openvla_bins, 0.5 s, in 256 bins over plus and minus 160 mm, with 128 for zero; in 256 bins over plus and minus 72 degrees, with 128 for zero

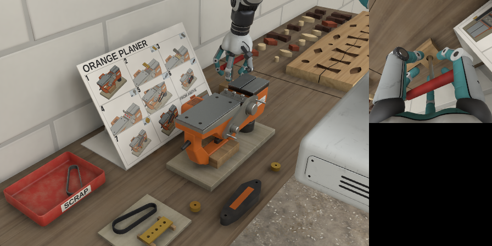R 162 -171 1374, -8 79 60, -75 -45 49, 54, tips 0 -36 147, 33 -11 147, 20 28 146, -20 28 146, -34 -11 147. Base. Camera 698, 0 -84 -54

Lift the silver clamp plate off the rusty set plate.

128 124 125 128 128 128 88 128 128 128 128 128 128 128 128 128 128 128 128 128 128 128 128 128 128
